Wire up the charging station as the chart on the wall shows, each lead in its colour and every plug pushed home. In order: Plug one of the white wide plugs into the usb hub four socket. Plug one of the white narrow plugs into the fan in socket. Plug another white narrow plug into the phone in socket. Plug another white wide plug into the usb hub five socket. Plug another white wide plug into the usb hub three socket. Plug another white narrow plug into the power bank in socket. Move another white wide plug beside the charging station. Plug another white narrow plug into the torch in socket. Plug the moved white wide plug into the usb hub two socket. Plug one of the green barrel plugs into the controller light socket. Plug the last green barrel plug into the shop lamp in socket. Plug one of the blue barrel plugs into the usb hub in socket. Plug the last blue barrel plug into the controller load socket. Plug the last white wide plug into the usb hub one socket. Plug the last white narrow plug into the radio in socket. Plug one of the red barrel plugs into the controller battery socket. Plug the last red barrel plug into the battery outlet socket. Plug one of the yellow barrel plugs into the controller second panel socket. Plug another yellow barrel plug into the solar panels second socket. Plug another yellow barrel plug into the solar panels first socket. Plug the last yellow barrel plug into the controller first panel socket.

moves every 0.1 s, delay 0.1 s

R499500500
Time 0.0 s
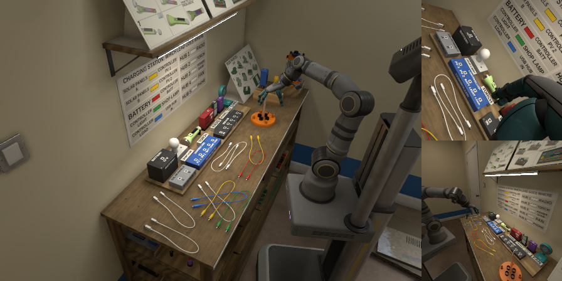C536 R568660547500600500401500513081t513490603i518589604m503590605e625619475

R499497500
R499490500e500491500
R499481500e500482500
R499476501e500474500
R499477501e500474500
R499483501e500481500
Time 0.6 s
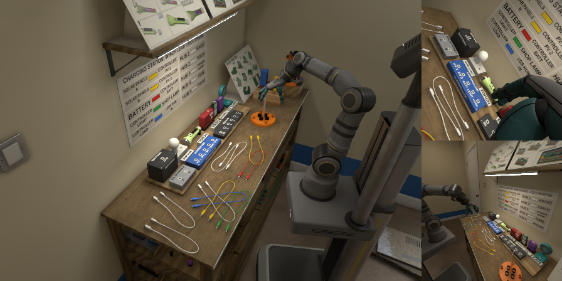C536 R568655547500600500401500513081t513490603i518589604m503590605e625615475

hold
R499497500
hold
hold
Rm500499500
Ri498500500m500487500
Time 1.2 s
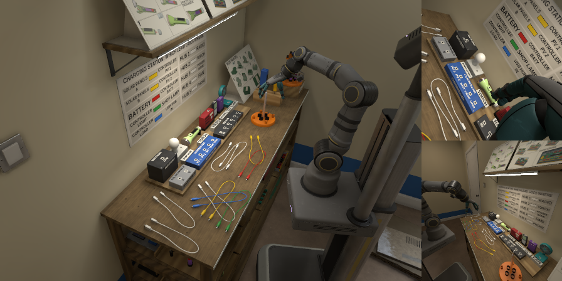C536 R568651547500600500401500513081t513490603i518589604m503590605e625610475

Ri497500500m500460488
Ri496500500m501453471
Rm502463460
Ri498500500m502483468
hold
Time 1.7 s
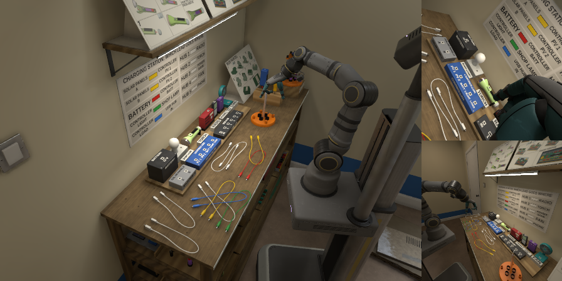C536 R568651547500600500401500513062t513490603i514589604m505539573e625610475

hold
Rm500499498
B501496496
B502486484
B504471466
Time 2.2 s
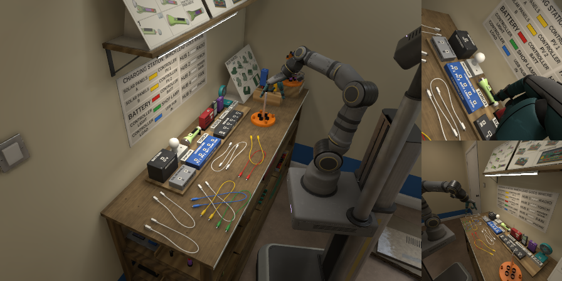C536 R569650548500600500401500513061t513489603i513589604m505536563e625610476

B505457449
B506447438
B507442432
B507441431
B506446436
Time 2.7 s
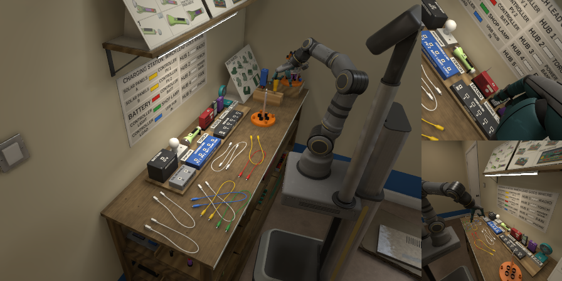C536 R586651583500600500406500533061t513489603i513589604m505536563e627610498

B505455448
B504469463
B502484481
hold
hold
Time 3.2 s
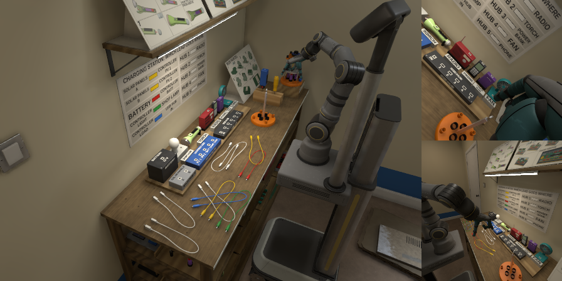C536 R603651605500600500411500545061t513489603i513589604m505536563e632610517

hold
hold
hold
hold
R494506495498501501500t500501500i500499500
R487514488495502502500t500507501i500493501
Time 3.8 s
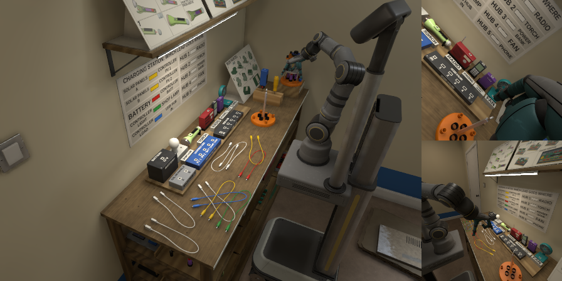C536 R603651604500600500411500545061t513489603i513589604m505536563e633610517

R475523478491502504500t500510499i499489497
R466529471488502506500t500513494i499485490
R459533465486502507500t500513488i500487487
R457535463486502508500t500511488i501490490
R457535463486502508500t500510491i501491495
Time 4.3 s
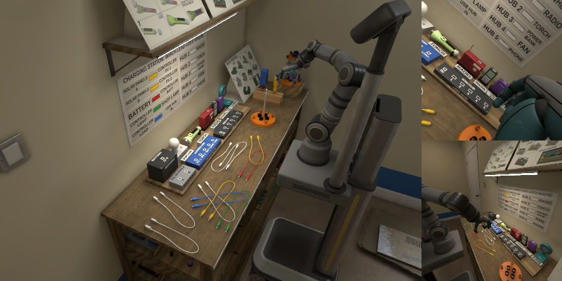C536 R593660595494599488412500548037t513504599i513571596m505536563e635611514

R457535463486502508500t501510496i501490499
R457535463486502508500t501509499i501495500
R456535463486502508500t501504500i501495500
R457535463486502508500
R457535463487502508500
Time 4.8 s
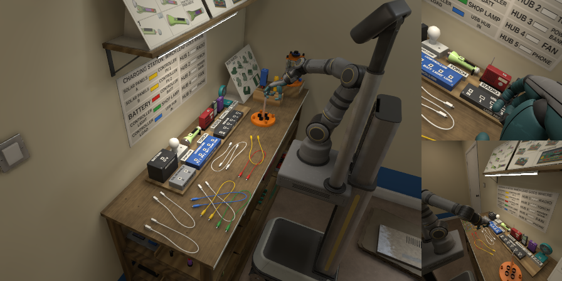C536 R574674578482593469414500550018t514518591i514560592m505536563e637611513

R457536463487502508500t500501500
R457536463487502508500
R457536464486502508500t500503500
R457535464486502508500t500501499i500498499
R457535463487502509500t500504498i501494498m500500498
